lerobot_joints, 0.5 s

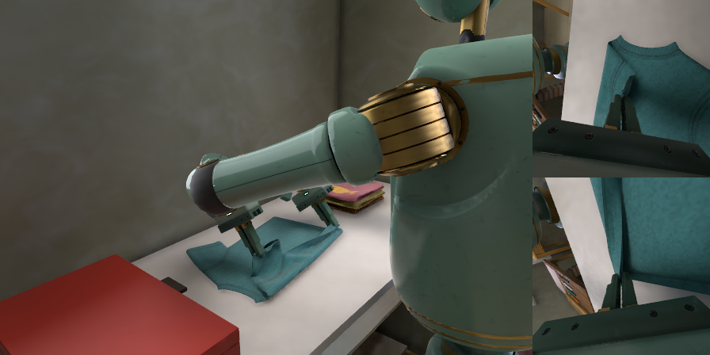R joints 69 16 -79 55 143 -145 -1, 443 -164 813, -63 -11 -77, 76 13 -64, 5. L joints 75 20 -83 64 139 -122 6, 460 123 839, -52 -9 -85, 84 14 -53, 4. Torso joints 315. Base. Camera -160 752 1312, 65 -70 -32, -74 -67 -3
{"right_j1.pos": 69.4, "right_j2.pos": 15.8, "right_j3.pos": -78.9, "right_j4.pos": 55.5, "right_j5.pos": 143.1, "right_j6.pos": -144.5, "right_j7.pos": -0.8, "right_grip.pos": 4, "left_j1.pos": 74.7, "left_j2.pos": 19.9, "left_j3.pos": -83.0, "left_j4.pos": 64.4, "left_j5.pos": 138.8, "left_j6.pos": -122.3, "left_j7.pos": 6.2, "left_grip.pos": 4, "t1.pos": 314.5, "forward.pos": 0.0, "left.pos": 0.0, "turn_left.pos": 0.0}

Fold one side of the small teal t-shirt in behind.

{"right_j1.pos": 68.3, "right_j2.pos": 14.2, "right_j3.pos": -77.6, "right_j4.pos": 52.1, "right_j5.pos": 140.3, "right_j6.pos": -144.0, "right_j7.pos": -3.4, "right_grip.pos": 6, "left_j1.pos": 72.0, "left_j2.pos": 15.9, "left_j3.pos": -81.8, "left_j4.pos": 55.3, "left_j5.pos": 134.1, "left_j6.pos": -120.8, "left_j7.pos": -0.3, "left_grip.pos": 5, "t1.pos": 314.5, "forward.pos": 0.0, "left.pos": 0.0, "turn_left.pos": 0.0}
